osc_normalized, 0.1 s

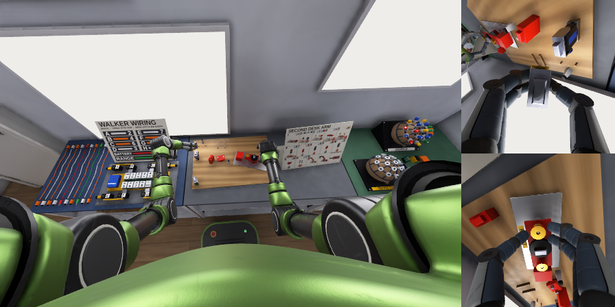R 552 -244 814, -1 0 -100, -95 31 1, 29, tips 0 -24 146, 12 23 146, -12 23 147. L 633 192 878, 25 -73 -63, 51 66 -56, 13, tips 0 15 145, 12 -15 146, -12 -15 146. Base. Camera 99 -5 1703, 49 -4 -87, -8 -100 0

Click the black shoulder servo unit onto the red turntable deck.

[0.002, 0.000, -0.005, 0.000, 0.000, 0.000, 0.53, 0.000, 0.000, 0.000, 0.000, 0.000, 0.000, 0.000, 0.000, 0.000, 0.000, 0.000, 0.000, 0.000, 0.000, 0.000, 0.99, 0.000, 0.000, 0.000, 0.000, 0.000, 0.000, 0.000, 0.000, 0.000, 0.000, 0.000, 0.000]
